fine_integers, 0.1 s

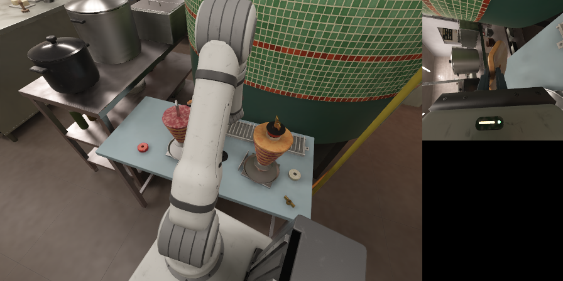R 322 -534 1027, 76 -55 -35, -40 3 -92, 13. Base. Head -61 50. Camera -40 83 1587, 31 -56 -77, -88 -48 0
32169,-53351,102660,-12562,19113,-14854,1294,0,0,0,-10656,8813

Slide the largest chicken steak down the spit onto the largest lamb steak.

35029,-52414,108087,-13047,14624,-14654,1106,2,-2,-7,-10640,8813
